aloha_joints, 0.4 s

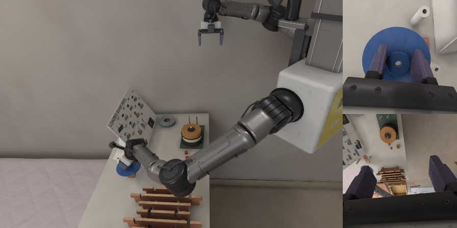R joints 114 7 -85 66 -68 103 -75, 546 29 574, -1 7 -100, -66 -75 -5, 94. L joints 25 67 -35 79 49 -51 -140, 534 628 131, 48 26 -84, 46 -89 -1, 43. Torso joints 454. Base. Camera -307 816 987, 70 -41 -59, -57 -81 -12
[0.434, 1.162, -0.617, 1.380, 0.855, -0.889, -2.440, 0.45, 1.992, 0.117, -1.491, 1.159, -1.192, 1.791, -1.309, 1.00, 0.454, 0.000, 0.000, 0.000]

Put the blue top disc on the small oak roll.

[0.467, 1.185, -0.629, 1.644, 0.825, -1.043, -2.359, 0.31, 1.992, 0.117, -1.491, 1.160, -1.193, 1.791, -1.309, 1.00, 0.454, 0.000, 0.000, 0.000]
